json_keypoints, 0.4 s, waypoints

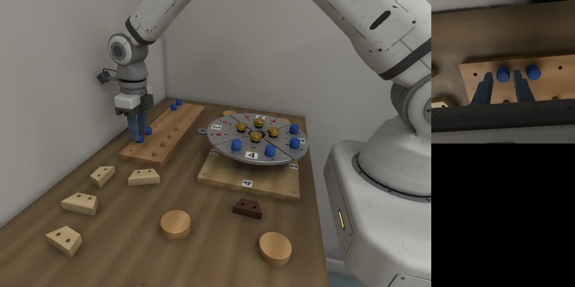R 667 -81 47, -1 0 -100, -1 -100 0, 32. Base. Camera 334 476 388, 17 -84 -51, -97 -23 6
{"arm": {"points": [668.3, -80.3, 166.5, 667.7, -54.3, 46.5, 667.1, -106.7, 46.6]}, "base": [0.0, 0.0, 0.000]}

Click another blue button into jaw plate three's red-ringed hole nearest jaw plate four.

{"arm": {"points": [667.4, -81.0, 155.4, 667.5, -54.4, 35.5, 666.9, -106.7, 35.3]}, "base": [0.1, 0.0, 0.000]}
